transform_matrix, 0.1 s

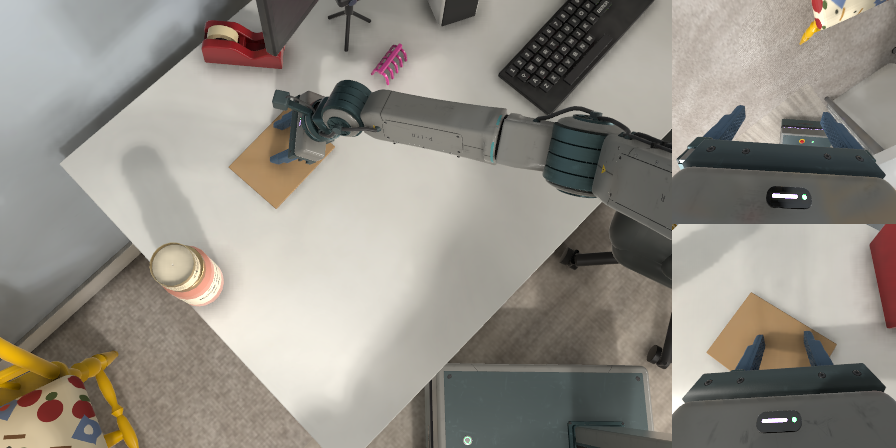R 601 -593 19, 59 -4 -80, -7 -100 0, 56. L 725 240 104, 0 0 -100, 0 -100 0, 110. Camera 490 -158 1147, 1 -24 -97, -100 -1 0
right matrix: 0.803 -0.065 0.592 0.601 -0.052 -0.998 -0.040 -0.593 0.593 0.001 -0.805 0.019; gripper: 0.056
left matrix: 1.000 0.000 -0.002 0.725 0.000 -1.000 0.001 0.240 -0.002 -0.001 -1.000 0.104; gripper: 0.110

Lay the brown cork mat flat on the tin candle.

right matrix: 0.808 -0.035 0.588 0.574 -0.028 -0.999 -0.021 -0.570 0.589 0.001 -0.808 0.016
left matrix: 1.000 0.000 -0.001 0.724 0.000 -1.000 0.001 0.240 -0.001 -0.001 -1.000 0.104
